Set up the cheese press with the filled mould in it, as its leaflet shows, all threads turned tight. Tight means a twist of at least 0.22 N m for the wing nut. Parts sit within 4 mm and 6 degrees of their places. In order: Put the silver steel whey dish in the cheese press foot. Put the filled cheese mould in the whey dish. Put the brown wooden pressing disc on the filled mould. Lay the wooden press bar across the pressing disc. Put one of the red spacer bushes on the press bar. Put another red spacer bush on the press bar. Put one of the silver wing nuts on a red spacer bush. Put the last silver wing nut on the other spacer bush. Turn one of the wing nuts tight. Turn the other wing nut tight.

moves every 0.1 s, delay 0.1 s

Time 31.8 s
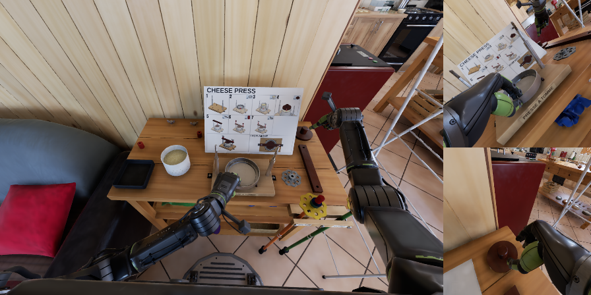C549 R613628394472587541583500556029t515516624i515577625m506543574r490540566l478539559e591598285 L510642320520589541463545419000t515459623i525445626m506443625r490457556l478458551e423629251 E502549

L499495499t500507500i500492499m500493499r500501502l500501501
L499489499t500510501i500492499m500492500r500500504l501502504
L499483499i499495500m500496501r500501504l500501503
L497480499t500504501m500501501r500503504l501502505e500498510
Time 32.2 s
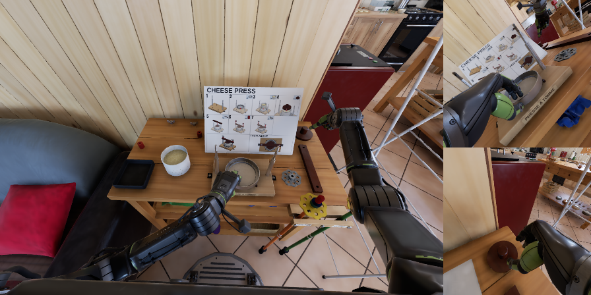C549 R613628394472587541583500556029t515516624i515577625m506543574r490540566l478539559e591598285 L510639320520589541463545419016t515467624i524437625m506435625r490458559l478459554e423628252 E502549

L487479497r500502504l500500503
L475481495i500501500r500502504l500500503
L463484495r500500502l500500502
L456486497r500500502
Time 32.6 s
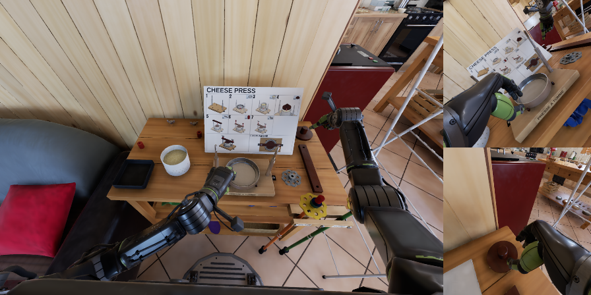C549 R613628394472587541583500556029t515516624i515577625m506543574r490540566l478539559e591598285 L500631319520589541463545419016t515468624i524438625m506438625r490460564l478460558e414625253 E502549

L454488501501501500500r500500502e452476496
L454490506r500500502l500500501e451471498
L454491510e453467496
L455492511e456464494
